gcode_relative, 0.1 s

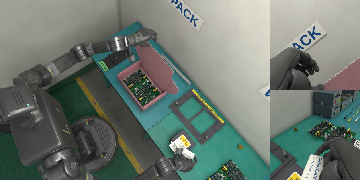R 578 -444 151, 57 31 -76, 49 -87 1, 44, tips 15 7 124, 15 87 125, 6 45 62, -10 42 56, -22 41 51. L 664 166 385, 57 0 -82, -82 0 -57, 28, tips 15 -25 125, 21 -68 125, 4 -69 125, -13 -69 122, -27 -71 109. Base. Camera 288 -314 1244, 18 30 -94, 88 -47 1

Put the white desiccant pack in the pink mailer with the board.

T1 G91 G1 X0.6 Y17.6 Z2.6 A-0.5 B0.3 C2.7 S28.7
T2 G91 G1 X0.0 Y0.0 Z0.0 A0.0 B0.0 C0.0 S28.2
